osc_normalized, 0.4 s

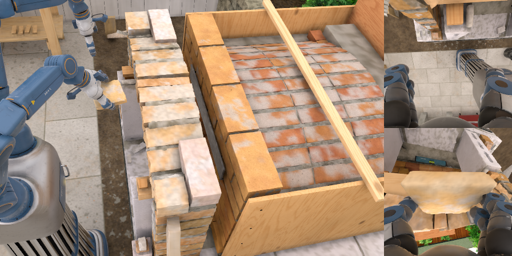R 405 88 608, 51 26 -82, -22 96 16, 89, tips 0 -58 116, 15 58 118, -15 49 118. L 369 409 584, 16 0 -99, 1 -100 0, 115, tips 0 72 115, 15 -70 117, -15 -70 117. Camera 442 -788 1513, 20 59 -78, 97 -21 9

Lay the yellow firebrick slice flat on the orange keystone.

[0.117, 0.020, 0.415, 0.020, -0.004, -0.063, -0.29, 0.000, 0.000, 0.000, 0.000, 0.000, 0.000, 0.000, 0.000, 0.000, 0.000, 0.000, 0.000, 0.000, 0.000, 0.000, -1.00, 0.000, 0.000, 0.000, 0.000, 0.000, 0.000, 0.000, 0.000, 0.000]
